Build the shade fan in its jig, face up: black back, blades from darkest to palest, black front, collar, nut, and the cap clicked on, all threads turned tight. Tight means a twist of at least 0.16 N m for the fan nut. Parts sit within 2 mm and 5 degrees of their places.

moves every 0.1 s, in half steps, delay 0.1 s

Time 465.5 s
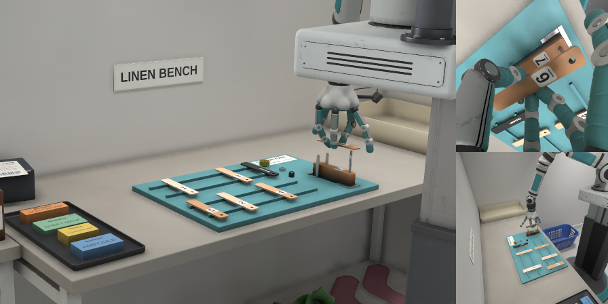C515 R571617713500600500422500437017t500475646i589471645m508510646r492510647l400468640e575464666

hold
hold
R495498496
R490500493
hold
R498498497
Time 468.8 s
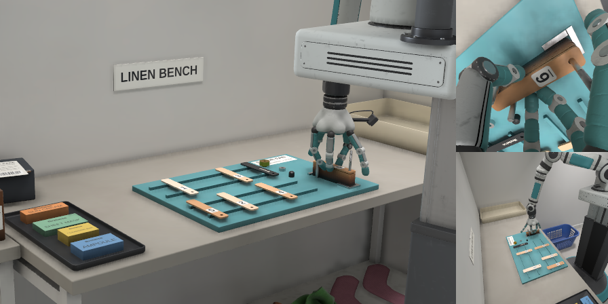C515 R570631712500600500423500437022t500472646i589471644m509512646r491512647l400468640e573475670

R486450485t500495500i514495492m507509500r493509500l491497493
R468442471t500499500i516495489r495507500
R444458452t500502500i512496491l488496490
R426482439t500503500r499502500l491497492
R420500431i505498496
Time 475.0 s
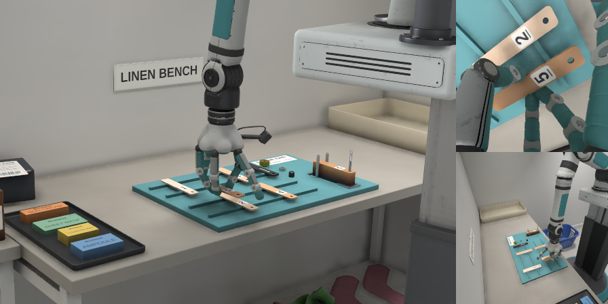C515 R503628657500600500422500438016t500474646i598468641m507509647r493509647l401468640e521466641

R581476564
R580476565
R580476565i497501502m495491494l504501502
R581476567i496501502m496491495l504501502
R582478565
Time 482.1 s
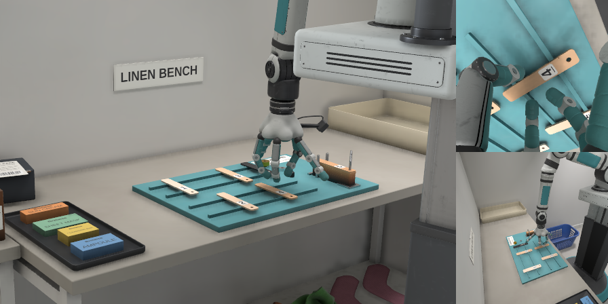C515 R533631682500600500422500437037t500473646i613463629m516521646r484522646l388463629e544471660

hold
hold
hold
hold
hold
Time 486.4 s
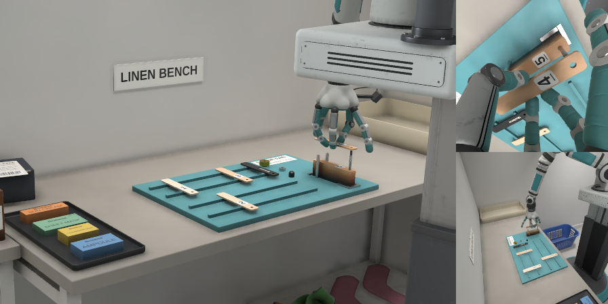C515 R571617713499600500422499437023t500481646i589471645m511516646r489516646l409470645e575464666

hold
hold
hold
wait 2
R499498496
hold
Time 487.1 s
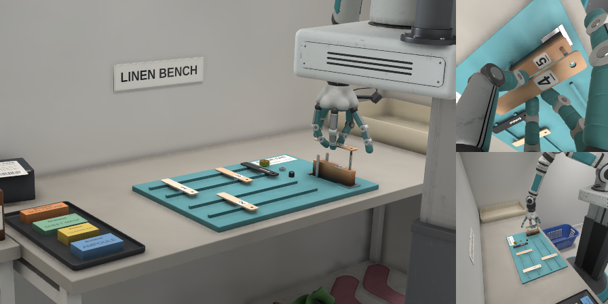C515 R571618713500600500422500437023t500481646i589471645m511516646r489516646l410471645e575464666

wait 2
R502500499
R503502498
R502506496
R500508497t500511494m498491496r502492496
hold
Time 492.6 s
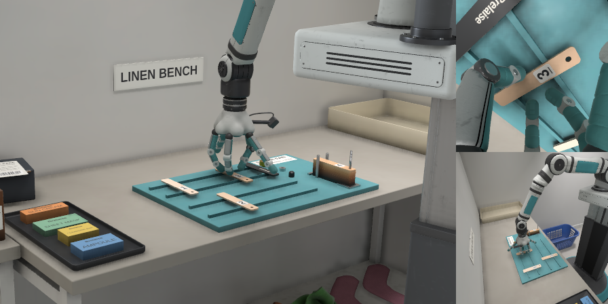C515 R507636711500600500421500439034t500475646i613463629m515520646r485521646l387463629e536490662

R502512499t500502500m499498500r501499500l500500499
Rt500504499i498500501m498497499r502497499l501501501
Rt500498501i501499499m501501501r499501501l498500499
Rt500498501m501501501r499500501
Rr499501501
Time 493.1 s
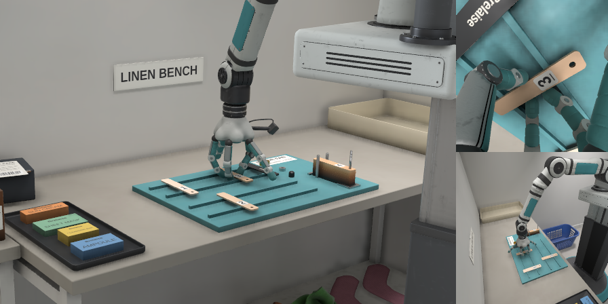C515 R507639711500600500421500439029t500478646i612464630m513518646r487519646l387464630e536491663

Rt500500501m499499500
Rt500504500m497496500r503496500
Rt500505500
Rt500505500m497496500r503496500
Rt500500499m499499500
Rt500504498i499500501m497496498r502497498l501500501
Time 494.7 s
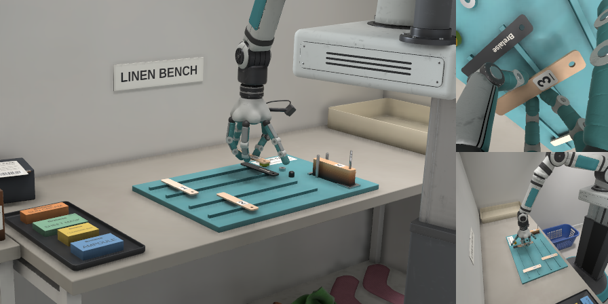C515 R523624712500600500421500439022t500480646i598468641m510515646r489516646l402468641e547473663

R593458500i495502503l505501503
R594464501i494502503l505501503
R597472502499500498500i495502503m497492496r502493497l505501502
R600484502
R600492502i496501502l502501501
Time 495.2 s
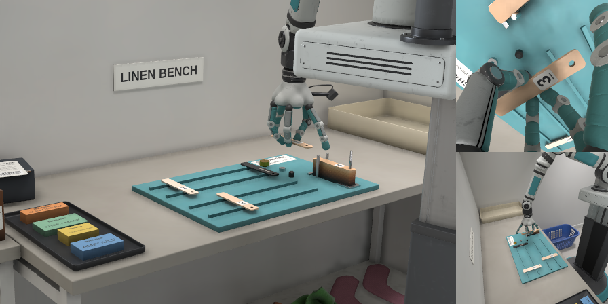C515 R548615712500600500422500438022t500480646i592470644m511515646r489516646l408470644e563463664

R596496500i498501501m498491496r502492497l502501501
R587500499
R562508498500498500500
R534514499
R514510499
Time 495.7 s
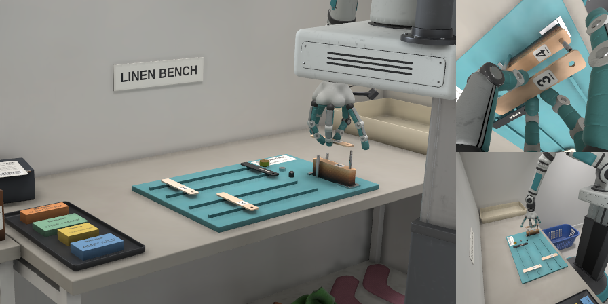C515 R569616712499600500422499438022t500480646i590471645m511515646r489515646l410471645e574463665

hold
hold
R500498497
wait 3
R499498496
hold
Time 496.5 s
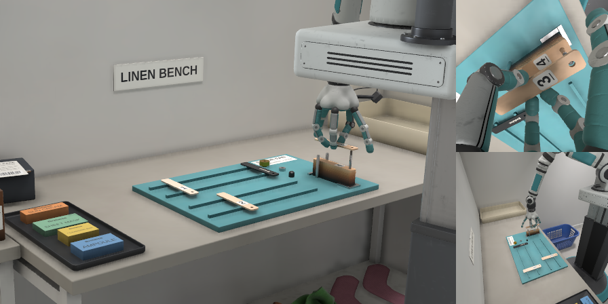C515 R571617713500600500422500437022t500480646i590471645m511515646r489515646l410471645e575464666

hold
Ri499500500m498491496r501492496
hold
R502500499500502500500
R500502497500504500500
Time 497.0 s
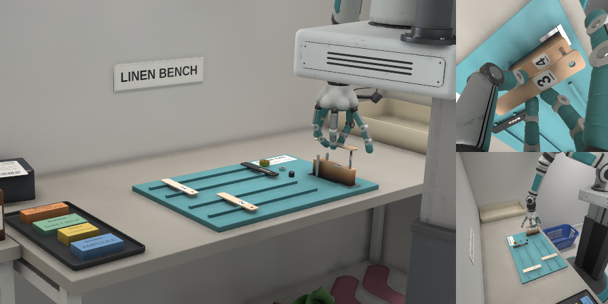C515 R571618713500600500422500438022t500480646i589471645m511515646r489515646l410471645e575464666

R500504497
R500508497
R500508497
R500504497
hold
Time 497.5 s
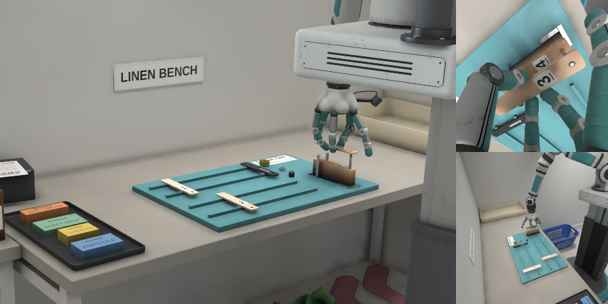C515 R571620713500600500421500439022t500480646i589471645m511515646r489515646l410471645e575466667

hold
R500518497
R500538497m499491496r501492497
R500544497
R500538500
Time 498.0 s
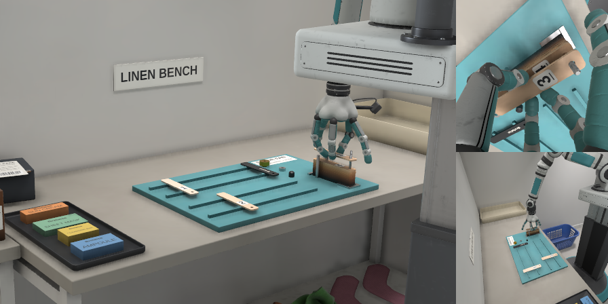C515 R571625712500600499421499439022t500480646i589471645m511515646r489515646l410471645e574470668

R500522500
R500506497
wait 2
R500500497t500509496m499493498r501494498
Rt500503499m500498499r500498499
Rt500499500m500501500r500501500
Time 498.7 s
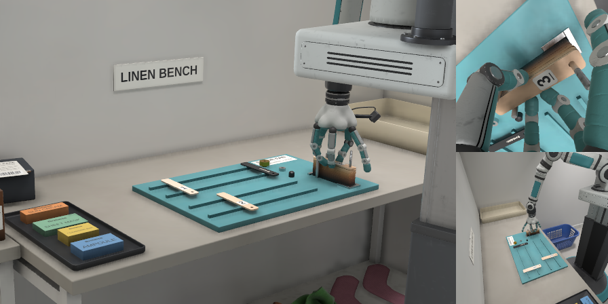C515 R571630713500600500421500439023t500479646i589471645m511515646r489515646l410471645e574474670

R500498497
R500496497m501501500r499501500
R502492499t500499500
R502480499t500497500m503502500r497502500
R498468494t500494500i508497496m504505500r496504500l492498496
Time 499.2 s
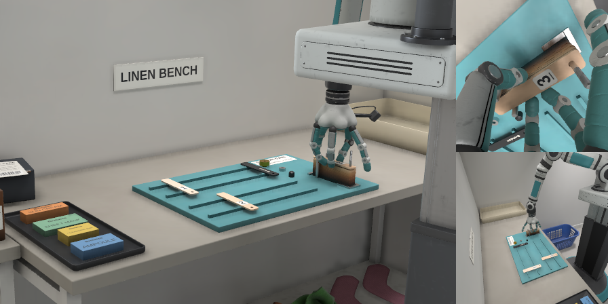C515 R571628713500600500421500439027t500477647i589471645m512516646r488517646l410471645e574473670

R479458479i515495491l485495491
R457458463t500498500i518494489r498504501l485495490
R434472447i514495490l487496491
R422490434i510497492l490497492
R418504429i506498494l492498494
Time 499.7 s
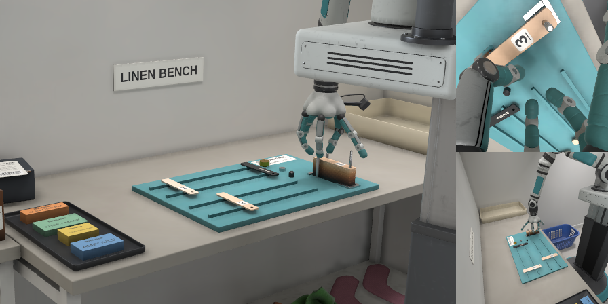C515 R560620704500600500421500439037t500473647i607465634m515521646r484521647l394466635e568465665

R420510431l495498496
R420514431i503499498m500501500
R421514429500498500500
R421514429
R421514429l499500499
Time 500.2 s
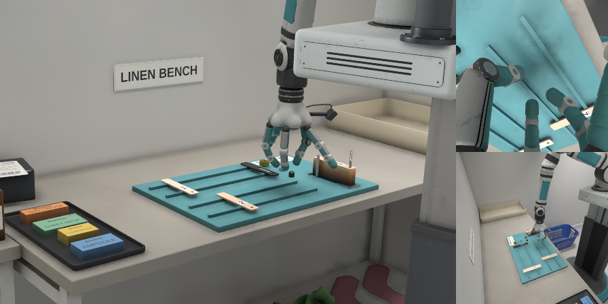C515 R537624685501600500422501438038t500473647i613463629m516522646r484522647l388464630e551463660

R421516429
R420516431
R422516431l498499498
R426516436
R445522451
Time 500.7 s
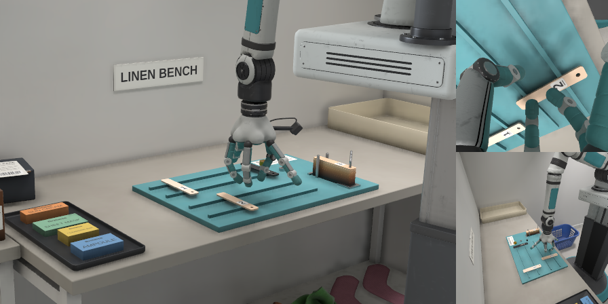C515 R513629665501600500422501438038t500473647i613463629m516522646r484522647l388464630e528467648

R467526470l499500499
R486516485
R498504497
hold
Rl498499498
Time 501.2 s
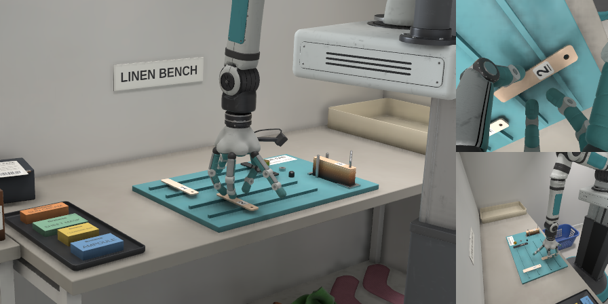C515 R508633660500600500422500438038t500473647i613463629m516522646r484522647l389464631e523471645

hold
hold
Rl499500499
R502498503
hold
hold
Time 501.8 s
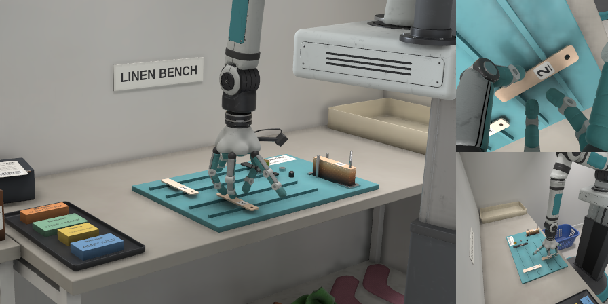C515 R509633661500600500422500438038t500473647i613463629m516522646r484522647l388464630e523471646

hold
R500512497t500503500m499497500r502498500
R500526497500502500500t500503499m499498500r502497499l499500499
R500528497t500501500m500499500r501498500
R502522499t500501500m499500500l499499498
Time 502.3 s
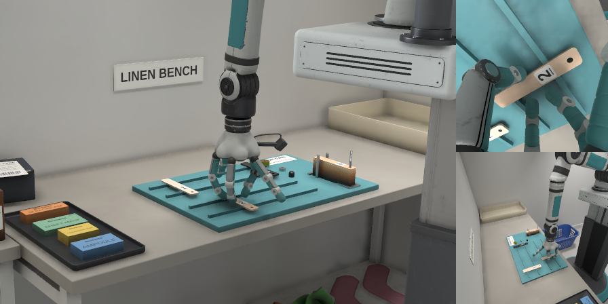C515 R508637661500600500421500439033t500476646i613463629m515520646r486520647l389464631e522475647

R503512500t500504498i499500501m498497498r502497498l499499499
Rt500501500i500500499m499499500r501500500l498499497
R502498499l497499497
Rr499501501l497499497
Rl496499496
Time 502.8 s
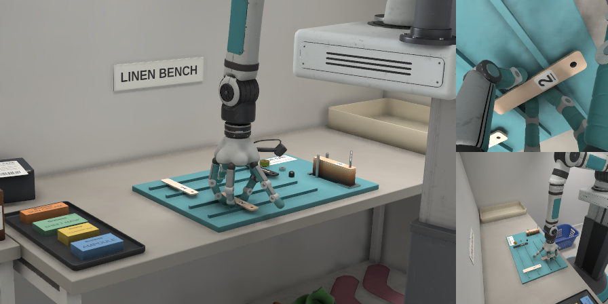C515 R508639661500600500421500439032t500476646i609464632m514519646r486519647l390464632e522476647

Ri502499498
Rt500503500i504499496m498498500r502497500l497499498
Rt500504500m497496500r503496500
Rt500505500i504499496r503496500
Rt500505500m497496500r503496500
Rt500501499m500499499r501498499
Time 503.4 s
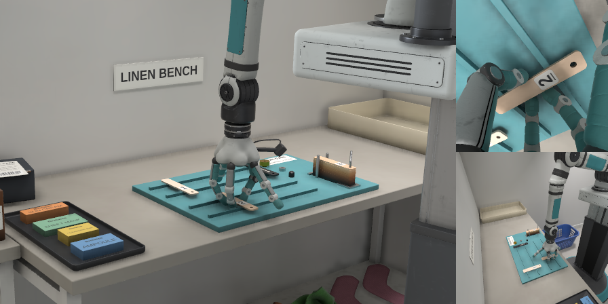C515 R508639661500600500421500439025t500480647i609465633m512517647r488517648l388463629e522476647

Rt500505497i503499498m498496498r503495497l502501502
Rt500509495i499500500m496493496r505492495l505502504
Rt500511494i496501503m495492495r506492495l506502505
R504486502i494502505l506502505
R508462504t500511495i494502505l506502505
R525448519i494502505r504492496l506502505
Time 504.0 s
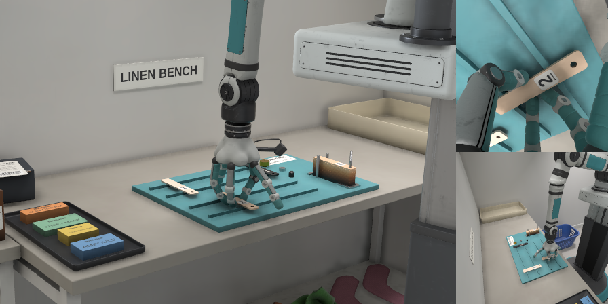C515 R509637661500600500421500439022t500480646i606466635m511516646r490516646l393466634e523473647

R549450541i494502504m496493497r503491496l506502504
R569458558i494502504l506502504
R578464563i495502503m497493497l507502504
R580466565t500511494i495502503m497492496l507502504
R580468565i495502503l507502504
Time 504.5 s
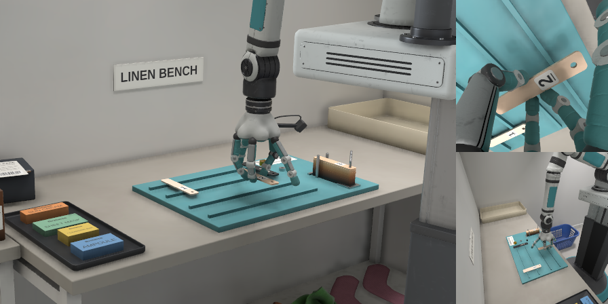C515 R522626672500600500421500439022t500480646i598468641m510516646r489515646l401468640e536464652

R580468565500498500500
R580468565i496501502l505502503
R578470563
R580474565
R581480567502498499500i498501501
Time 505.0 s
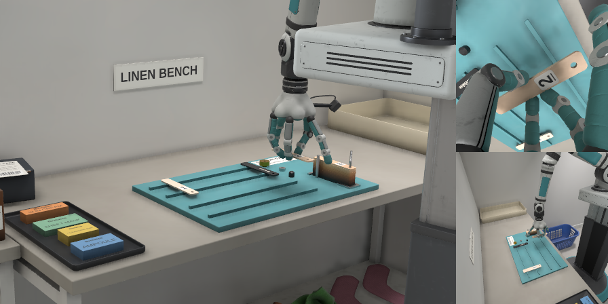C515 R546617692499600500422499438022t500481646i592470644m510516646r489516646l410471645e559458660

R581488567
R580494565
R577498562
R562504548
R541512531
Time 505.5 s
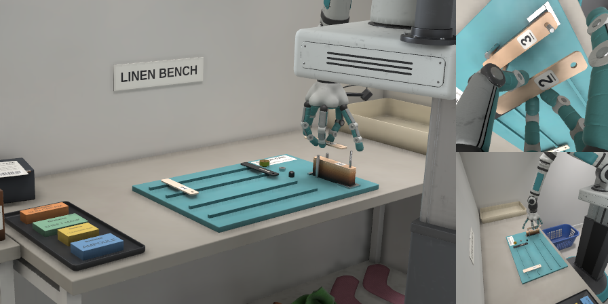C515 R567615710500600500422500437022t500481646i591471645m510516646r489516646l410471645e573462665

R521514514i498500500m498492496r503491495
hold
hold
hold
Rr502491496
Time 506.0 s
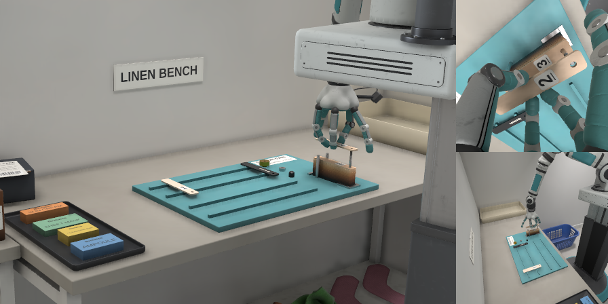C515 R571617713500600500422500437022t500480646i588471645m511515646r489515646l410471645e575464666

hold
R499498496
hold
hold
hold
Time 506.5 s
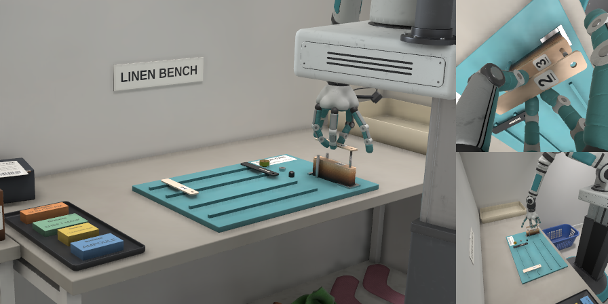C515 R571617713500600500422500437022t500480646i589471645m511515646r489515646l410471645e575464666

R500500497500498500500
R500502497500496500500
R500506497m499492497r502491497
R500508497
R500506497
hold
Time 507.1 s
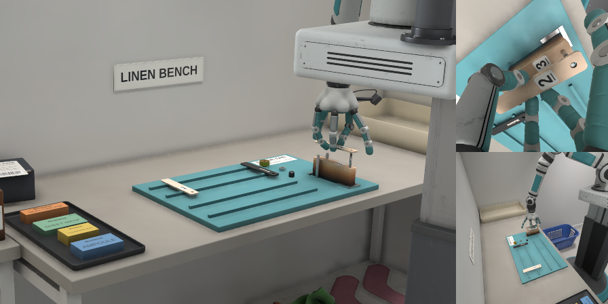C515 R571619713500600500423500436022t500480646i589471645m511515646r489515647l410471645e574466667

hold
hold
R499516498
R499534498
R500540497
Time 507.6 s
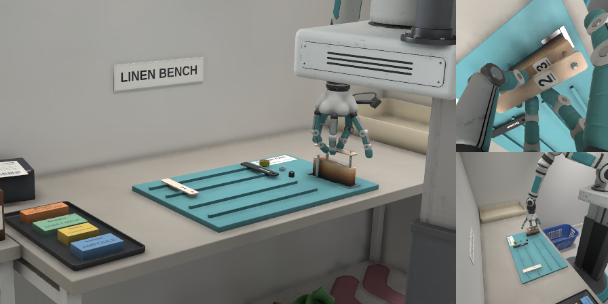C515 R571622713500600500423500436023t500480646i589471645m511515646r489515647l410471645e574467667

R502536499
R500522497
hold
hold
R500498497t500509496m499494498r501493497
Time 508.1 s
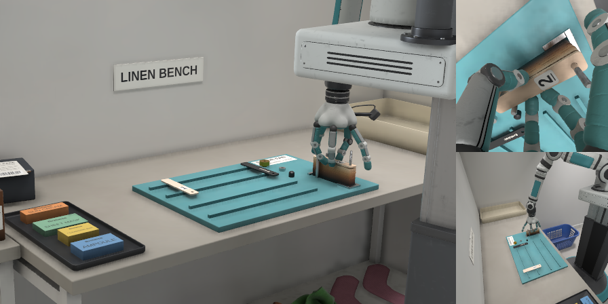C515 R571629713500600500423500436022t500480646i589471645m511515646r489515647l411471645e574473670

R500500497t500503499m500498499r501498499
Rt500499500m500501500r500501500
R500496497m501501500
Rt500499499r499501500
R502492499m501501500r499501500
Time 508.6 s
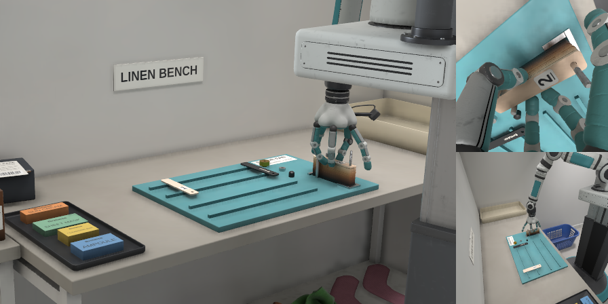C515 R571629713500600500423500436025t500478647i589471645m512517646r489516647l411471645e574473670

R500480497t500497500i503499499m502502500r497503500l497499499
R495468496t500494500i510497495m504505500r496505500l490497495
R474460489t500495500i513496493l487496492
R450460480t500498500i513496492l484495489
R424472473i513496491l486495489
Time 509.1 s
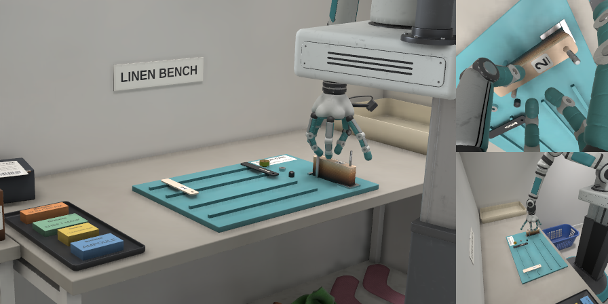C515 R565621711500600500423500436037t500473646i600467639m515521646r485521647l399467638e571466666

R410488468i511497492l490496492
R403500468i508497493l494498495
R403508468i505498495l497499497
R403512468
R404512470
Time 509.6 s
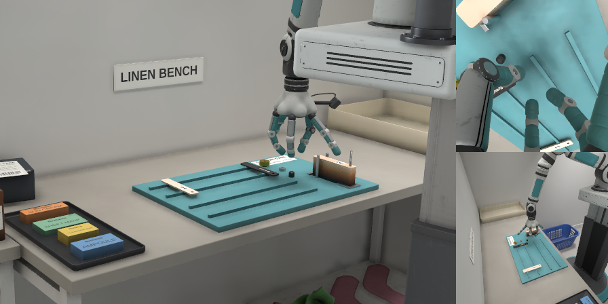C515 R539621703501600500423500436038t500473647i611464630m516522646r484522647l388464630e553466662

R403510471l499500499
R403512471i501500500
R404512470
R405512471
R405512471500502503500
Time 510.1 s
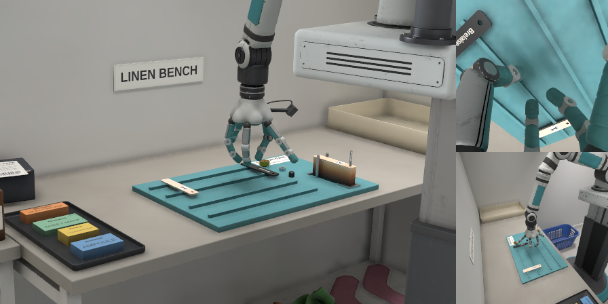C515 R515624696501600500423501436038t500473647i614463628m516522646r484522647l388464629e540470658

R404510473
R403510471
R404512473
R405514471
R412514474
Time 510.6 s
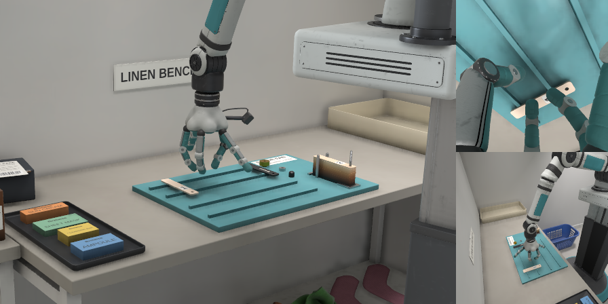C515 R485629688500600500423500437038t500473647i613463629m516522646r484522647l388464629e522479649

R434518480
R463522488
R484514495
hold
R503498500
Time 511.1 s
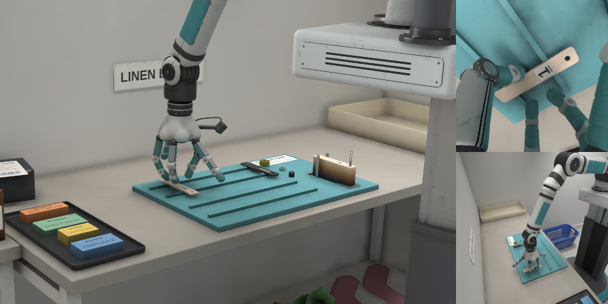C515 R475633685500600500423500437038t500473647i613463629m516522646r484522647l388464629e517485646

hold
hold
hold
R504498502
R505498504
hold
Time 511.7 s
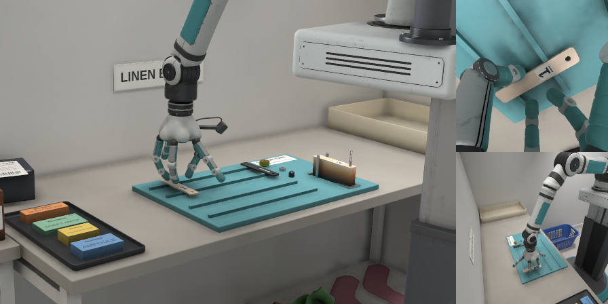C515 R475633685499600500423500437038t500473647i613463629m516522646r484522647l388464629e517485646

hold
hold
R498512497500502500500t500503500m498497500r502498499
R495524494502504499500t500503499m499498499r502497498l500500501
R496528495t500501500m500499500r501498500l499500500
R499522498500502500500t500501500m500499500r500499500
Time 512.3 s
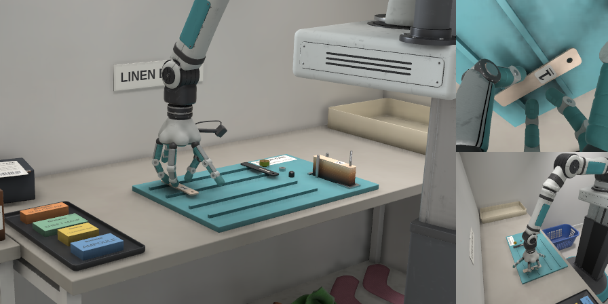C515 R474636685500600500422500438034t500475646i613463629m515520646r485520646l387464629e516488646

R502512499t500504498i499500501m498497499r502497499l502500502
Rt500501500i499500500m499500500r501500500l501500500
Rm499500500
Ri501500499m500501501r499501501
Rt500500501m500500501r500499501
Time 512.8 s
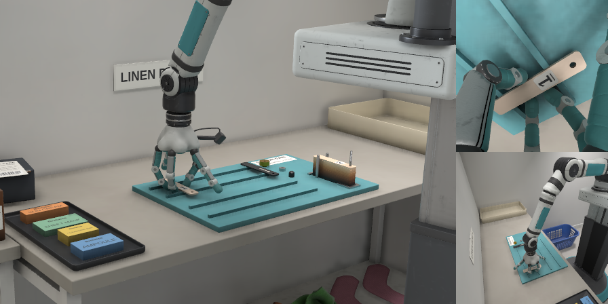C515 R474639684500600500421500438030t500477646i610464631m514519646r487519646l390464632e516491646

Rt500504500m498497500r502496500
Ri503499497m497496500r503496500
Rt500505500m497496500r503495500
Rt500499500m497496500r500499500
Rt500503498m499498498r502497498
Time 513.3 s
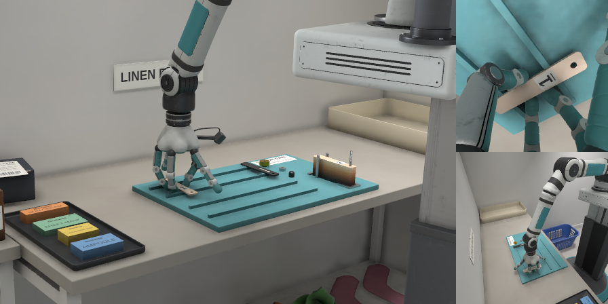C515 R474639684500600500421500438025t500479647i611464631m512517647r488517648l391465633e516491646

R503500500t500507496i499500500m497495497r504494496l498499498
Rt500512494i496501503m496494495r506492495l501500501
R503494500i494502505m496493496l504501504
R508472501i495502504r504492496l505502504
R519450505i497501502l506502504
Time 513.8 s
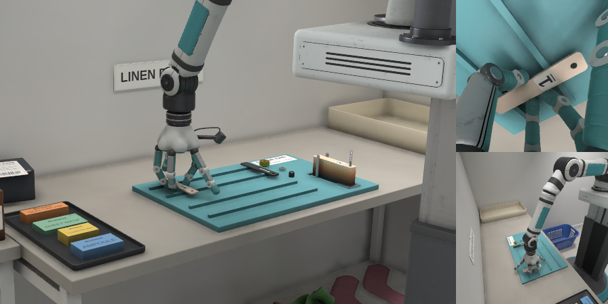C515 R475637684500600500421500438022t500480646i602467638m511516646r490516646l395466636e516489646

R552448516i498501501l505502504
R587458525r503492496l506502504
R604466531l506502504
R607472532i503499498m498493497l503501502
R609474530l502501501
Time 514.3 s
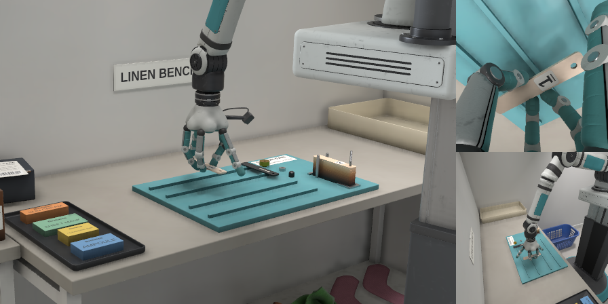C515 R496626691500600500421500438022t500480646i596469643m511516646r490515646l403469642e528474652

R607474532
R606474530
R606474530r502491496l503501501
R607474529499498498500
R607474532t500511495l504501502
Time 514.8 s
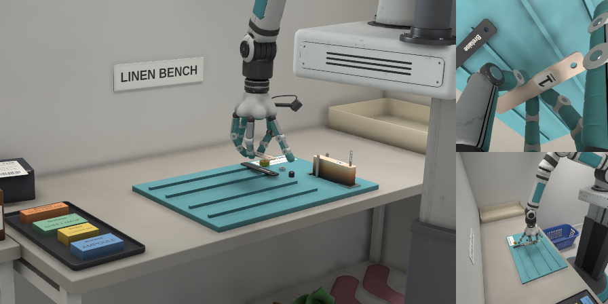C515 R525619699500600500422500438022t500480646i597468642m511516646r489515646l406470643e546465659

R607476532l504501502
R607478529
R607486529
R607492532
R605496528
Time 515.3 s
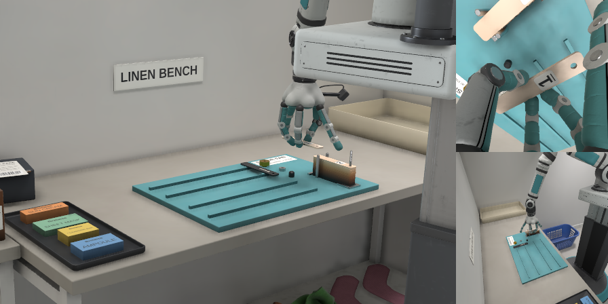C515 R552615707500600500422499438022t500480646i598468642m511516646r489515646l410471645e561462662

R598500526
R570508520
R540516510
R515512503502498499500
Rt500511494m499492497r502491496l501500500
